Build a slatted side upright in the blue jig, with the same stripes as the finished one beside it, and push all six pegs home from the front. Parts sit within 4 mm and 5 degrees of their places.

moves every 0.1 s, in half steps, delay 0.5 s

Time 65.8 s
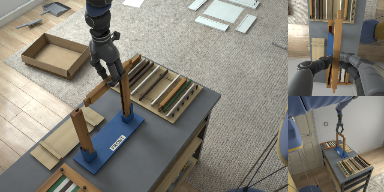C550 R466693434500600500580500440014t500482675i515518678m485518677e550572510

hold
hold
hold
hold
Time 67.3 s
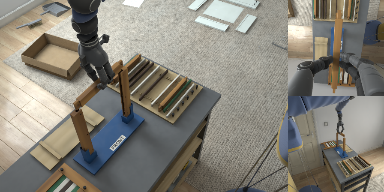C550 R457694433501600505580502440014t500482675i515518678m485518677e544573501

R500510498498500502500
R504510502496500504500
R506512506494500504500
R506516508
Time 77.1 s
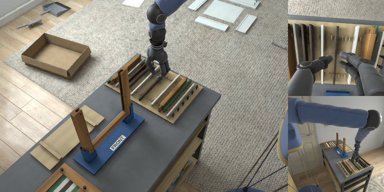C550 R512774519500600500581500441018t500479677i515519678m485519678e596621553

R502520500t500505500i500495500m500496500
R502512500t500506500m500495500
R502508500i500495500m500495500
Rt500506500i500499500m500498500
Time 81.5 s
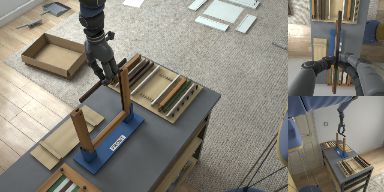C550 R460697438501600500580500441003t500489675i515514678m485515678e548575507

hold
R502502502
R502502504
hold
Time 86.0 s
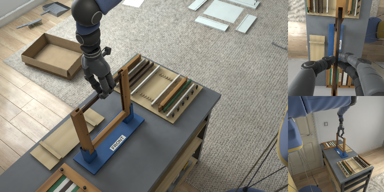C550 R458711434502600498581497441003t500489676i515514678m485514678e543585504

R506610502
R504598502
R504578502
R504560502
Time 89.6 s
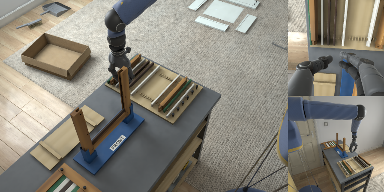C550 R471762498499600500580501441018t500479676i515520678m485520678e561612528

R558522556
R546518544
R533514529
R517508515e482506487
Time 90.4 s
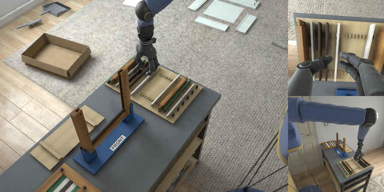C550 R500773526499600500580501441018t500479676i515520678m485520678e587618548

hold
hold
R500502498
hold
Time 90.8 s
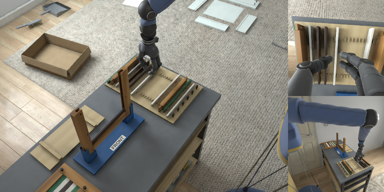C550 R502773528500600500580500441018t500479676i515520678m485520678e589620549

hold
hold
hold
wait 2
R496512492
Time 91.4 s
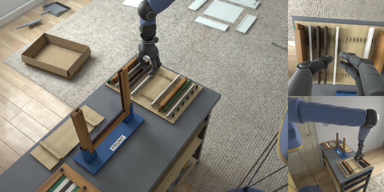C550 R502773528500600500580501441018t500479676i515520678m485520678e589620549

R491524484
R487534479
R487538479
R491538484
R496534494
R500528498
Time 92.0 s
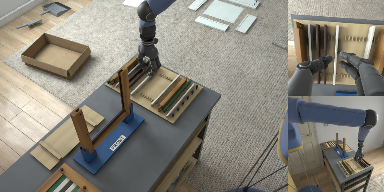C550 R501775526500600500581500441018t500479676i515520678m485520678e588620549

R502522500t500503500i500496500m500495500
R502512502t500504500i500495500m500494500
R502506500i500495500
Rt500504501i500495500m500494500
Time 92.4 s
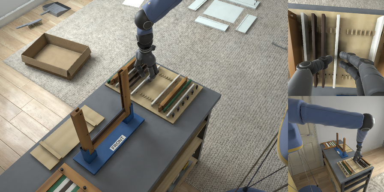C550 R498783523500600500580500441018t500479676i515520678m485520678e584626545

Rt500504501i500495500m500494500
R502502502t500504500i500495500m500494500
Rt500502499i500499500m500498499
R502502502t500510496i500494497m500492496
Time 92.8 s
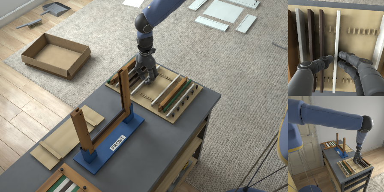C550 R498787523500600500580500441012t500482676i515516678m485515678e583630543

R502492502t500518491i500487494m500485493
R502478500t500525487i500482491m500480490
R502460500
R502444500t500523489i500482492m500480491e470456489
R504426492e470444491
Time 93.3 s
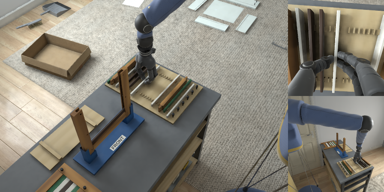C550 R498786522500600500580501441006t500484677i515513679m485512679e583630543

R505410484e474436493
R505402474e474432491
R507402468e472434487
R507400466498500498500e467432483
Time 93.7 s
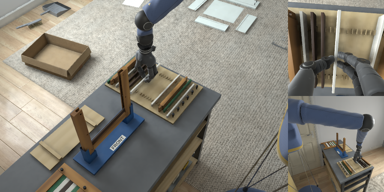C550 R498781522499600501580501441003t500486676i515512678m485511678e585626545

R507398464e465430481
R507398466e467434479
R507398466e463436475
R509400466e459432470
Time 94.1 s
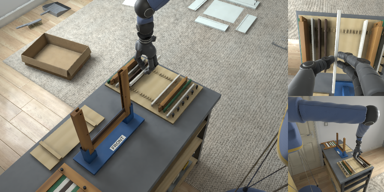C550 R499762519499600501580501441003t500486676i515512678m485511678e588613550

R505396466
R507402464
R503400462
R496406456e434438450
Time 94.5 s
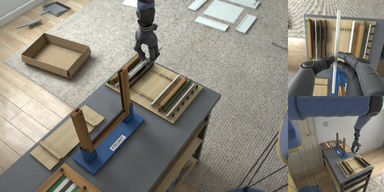C550 R500739510499600500580501441003t500486676i515512678m485511678e592599552

R488414446e420438439
R474430433e405448428
R461448422e387462416
R449470416e373478405
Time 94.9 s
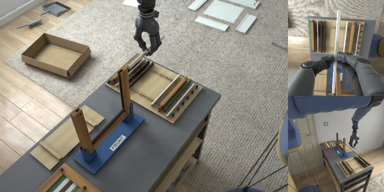C550 R501716502499600500580501441003t500486676i515512678m485511678e595586553

R443486414e368486395
R441500414
R441508416
R441508416
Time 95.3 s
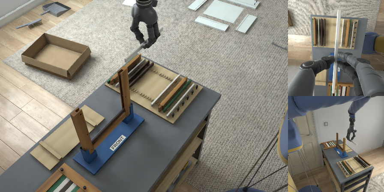C550 R498697489499600500580501441003t500486676i515512678m485511678e591574549

R439508414
R439508416e379508363
R439510418e385510360
R445512424e395514362
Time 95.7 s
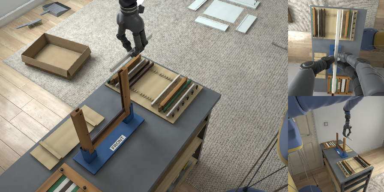C550 R485693470500600500580500440003t500486676i515512678m485511678e575572536

R452514432
R466514453
R479512471
R490508490
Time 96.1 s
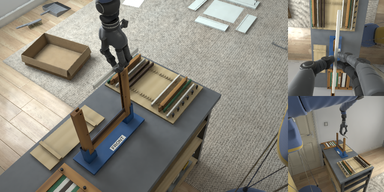C550 R471694450501600500580499441003t500486676i515512678m485511678e558574521

R500504500
hold
hold
hold
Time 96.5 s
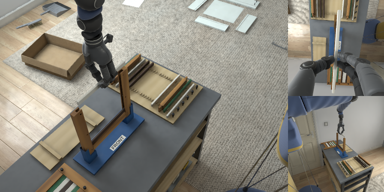C550 R459697435501600500580499441003t500486676i515512678m485511678e547577507

hold
R504502504
R504502506
hold
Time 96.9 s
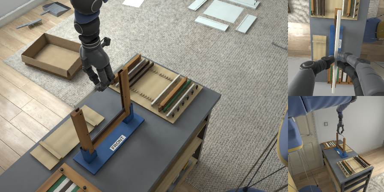C550 R458698433500600500580500441003t500486676i515512678m485511678e546578505

hold
hold
hold
hold
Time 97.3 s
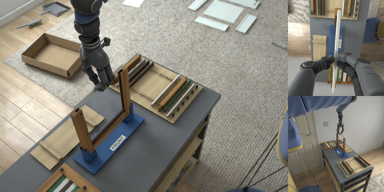C550 R458698433500600500580500441003t500486676i515512678m485511678e546578505

hold
R504502504502500496500e451494412
R502502506502500492500e446486398
R500502504502498492500e446488396
R500504506502498494500e448494400
R502508504e451504410
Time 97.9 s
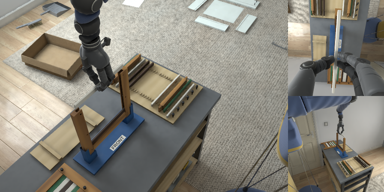C550 R458698433500600500580500441003t500486676i515512678m485511678e546578505

R504510506500500498500e455512418
R504514506
R504518504
R502516500
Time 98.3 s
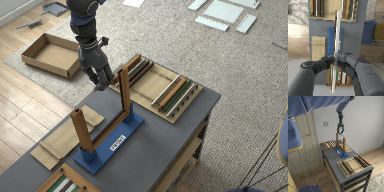C550 R458698433505600501581497441003t500486676i515512678m485511678e544574500

R500512498498500502500
R502512500496500504500
R506514506494500506500
R506516508
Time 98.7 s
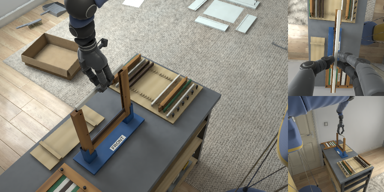C550 R458700434506600501581496441003t500486676i515512678m485511678e542574498

R504518508
R504514502
hold
hold
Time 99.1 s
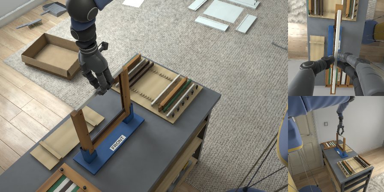C550 R457703433505600499581496441003t500486676i515512678m485511678e543576500

hold
hold
hold
R502502504
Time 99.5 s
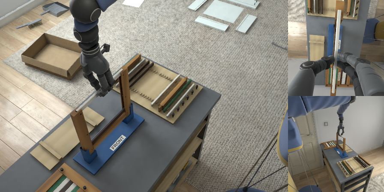C550 R458706433503600498581496441003t500486676i515512678m485511678e543579502

Rt500522490
hold
hold
R504520504
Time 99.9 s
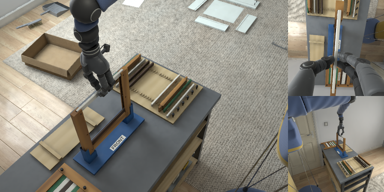C550 R458706433503600498581496441003t500486676i515512678m485511678e544579502

R504542504
R504566504
R502580504
R502594502e449566416
R502602502e451574418
R504604502e453576416
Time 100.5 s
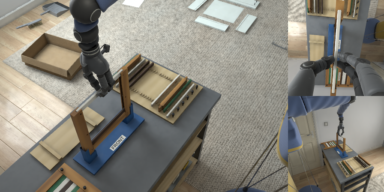C550 R458707433503600498581496441003t500486676i515512678m485511678e543580502

R504600502
R504596502
R504586504
R504568502
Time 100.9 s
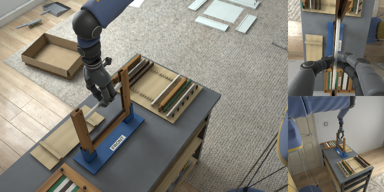C550 R457725433504600498581496441003t500486676i515512678m485511678e540591499

R504552502
R504534504
R504520504t500517493i500486494m500485493
R504510504t500506498i500495498m500495498
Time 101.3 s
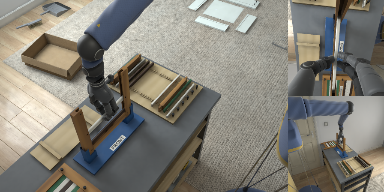C550 R457747433504600498581495441003t500486676i515512678m485511678e538606495

R504508502t500499500i500501500m500501500
Rt500498500i500502500m500502500
Rt500497500i500503500m500503500
R504504504t500496500i500504500m500504500
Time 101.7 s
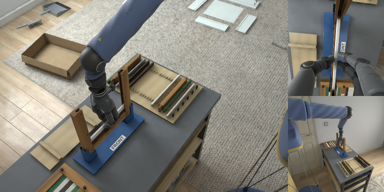C550 R458759433504600498581496441003t500486676i515512678m485511678e537614493

Rt500494500i500505500m500507500
Rt500497500m500505500
hold
hold
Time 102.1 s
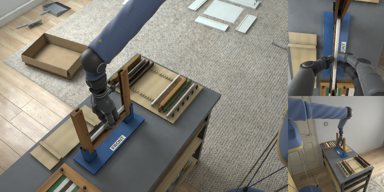C550 R457760433503600498581496441007t500484677i515513678m485513679e537615493

R506502502i500501500
hold
R504502504
hold
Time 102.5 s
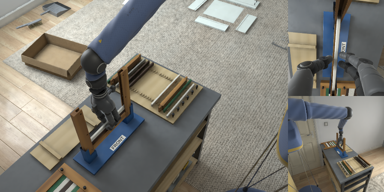C550 R457760433503600498581496441017t500479677i515518678m485519679e537615493

hold
R504482502
R508464498
R533468483e476482449
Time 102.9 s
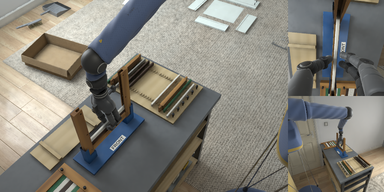C550 R458760433503600498581496441018t500479677i515519678m485520679e537615493

R559480462500500502500
R578488453502502504500
R588494457
R595498482502500502500
R593502515e494496490
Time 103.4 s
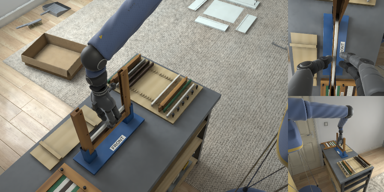C550 R459755432503600498581496441018t500479677i515519678m485520679e537612494

R584504553500500500500
R571508577
R565510586
R563510588e515498521
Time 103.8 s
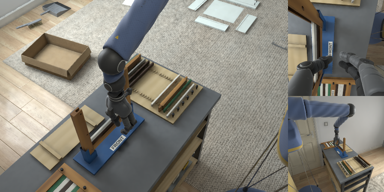C550 R477752422500600499580499441018t500479677i515519678m485520679e540609500

R563510586e511494514
R565512586t500501500i500499500m500499500e513496515
R565514584e517498519
R565522580e527526525
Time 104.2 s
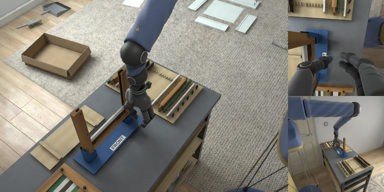C550 R494753434499600500580501440018t500479677i515520678m485520679e549607514

R567528577e535546529
R569530575
R573538575
R569538571
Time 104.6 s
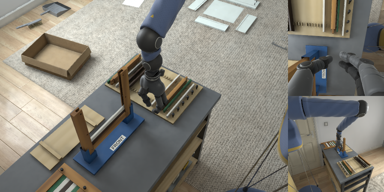C550 R508754453500600500580500441017t500480677i515519678m485519679e562605529

R570540567e533538517
R570540569e541542520
R566536562500498500500
R556532554
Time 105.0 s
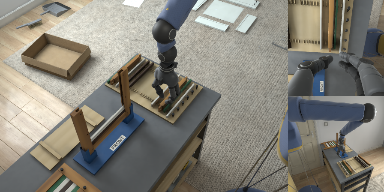C550 R525762472500600500580500441016t500480677i515519678m485519679e585613547

R541524540e504518500
R529518527e502532496
R515510515
hold
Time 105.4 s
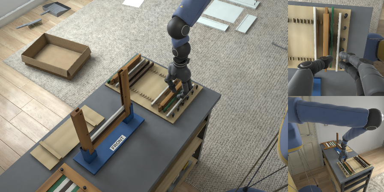C550 R539769485500600500581500441016t500480677i515519678m485519679e599619555

hold
hold
hold
hold
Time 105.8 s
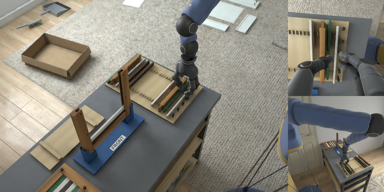C550 R547773492500600500581500441016t500480677i515519678m485519679e612624560

hold
R500504498
hold
hold
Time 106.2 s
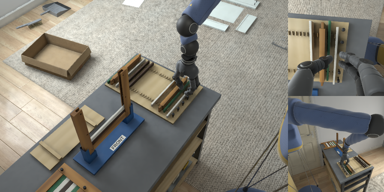C550 R547773493500600500581500441016t500480677i515519678m485519679e613625560

R502502502
hold
hold
hold
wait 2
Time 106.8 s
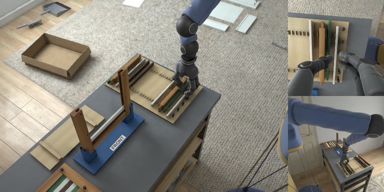C550 R547773492500600500581500441016t500480677i515519678m485519679e613625560

R515504515498500498500
R529504531494500494500
R544506548492500490500
R556506560490500488500
R562506566489500486500e506486504
R562510568489500486500e500486502
R548518552490500488500
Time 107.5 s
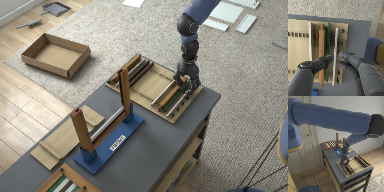C550 R549773494502600499581498441016t500480677i515519678m485519679e614625561

R537530537494500490500e484516493
R519542519e476540487
R504544502
R494532490500500500500
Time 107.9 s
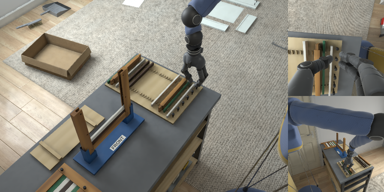C550 R561774507511599492580486442016t500480677i515519678m485519679e625623565

R487514481
R481504471
R475502463
R470504457
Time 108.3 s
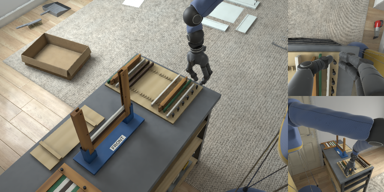C550 R568781514517598488579479443016t500480677i515519678m485519679e631627565

R470504457
R468502455
R470502455
R473502461e421504469
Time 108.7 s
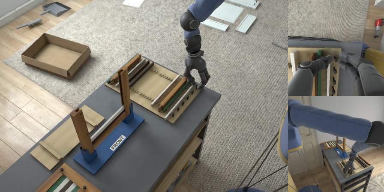C550 R564784509517598488579479443016t500480677i515519678m485519679e627631564

R481502473
R491502486
hold
hold
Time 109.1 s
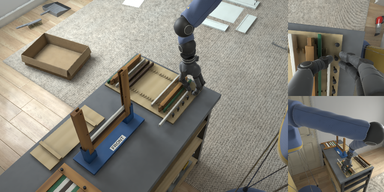C550 R556784499517598488579479443016t500480677i515519678m485519679e619634560

hold
R504484504
R504464506t500499500i500501500m500501500
R490456492502500504500
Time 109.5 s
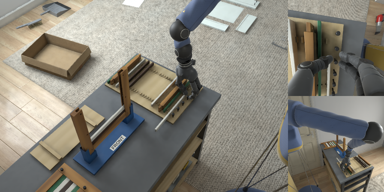C550 R553784493517598488579479442016t500480677i515519678m485519679e613635558

R473460469504500508500
R452478448508500510500e409492463
R438494434511500514500e388506448
R438502434511500514500e388512444
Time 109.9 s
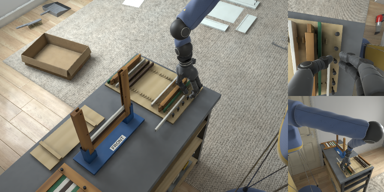C550 R553781494517598488579480442016t500480677i515519678m485519679e613634559

R448504444510500512500e396512444
R464502459506500510500e410508449
R477502471504500508500
R489502486
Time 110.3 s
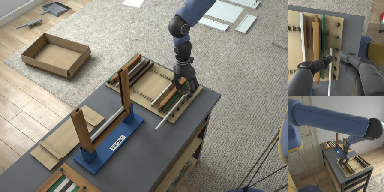C550 R545774486510599493580488442018t500479677i515519678m485520679e610630558

hold
hold
hold
hold
